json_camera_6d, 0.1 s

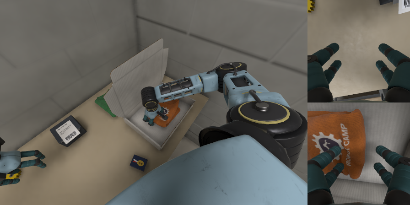R 4 83 683, 10 47 88, -62 72 -32, 60, tips 19 -38 131, 19 38 131, -19 38 131, -19 -38 131. L -467 247 448, 0 58 82, 83 -46 33, 69, tips 18 43 131, 19 -42 131, -19 -43 131, -19 42 131. Base. Head -34 54. Camera 670, 0 -58 -81
{"right": {"position": [0.004, 0.083, 0.683], "rotation": [0.780, 0.511, -0.361, -0.618, 0.718, -0.319], "gripper": 0.060, "thumb": [0.019, -0.038, 0.131], "index": [0.019, 0.038, 0.131], "middle": [-0.019, 0.038, 0.131], "ring": [-0.019, -0.038, 0.131]}, "left": {"position": [-0.467, 0.247, 0.448], "rotation": [-0.563, -0.675, 0.477, 0.826, -0.459, 0.326], "gripper": 0.069, "thumb": [0.018, 0.043, 0.131], "index": [0.019, -0.042, 0.131], "middle": [-0.019, -0.043, 0.131], "ring": [-0.019, 0.042, 0.131]}, "base": [0.000, 0.000, 0.000], "head": [-0.599, 0.949]}

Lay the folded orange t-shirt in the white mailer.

{"right": {"position": [-0.004, 0.081, 0.653], "rotation": [0.737, 0.551, -0.392, -0.673, 0.656, -0.342], "gripper": 0.064, "thumb": [0.019, -0.040, 0.131], "index": [0.019, 0.041, 0.131], "middle": [-0.019, 0.040, 0.131], "ring": [-0.019, -0.040, 0.131]}, "left": {"position": [-0.467, 0.247, 0.448], "rotation": [-0.563, -0.675, 0.476, 0.826, -0.459, 0.326], "gripper": 0.070, "thumb": [0.018, 0.043, 0.131], "index": [0.019, -0.043, 0.131], "middle": [-0.019, -0.043, 0.131], "ring": [-0.019, 0.043, 0.131]}, "base": [0.000, 0.000, 0.000], "head": [-0.599, 0.949]}
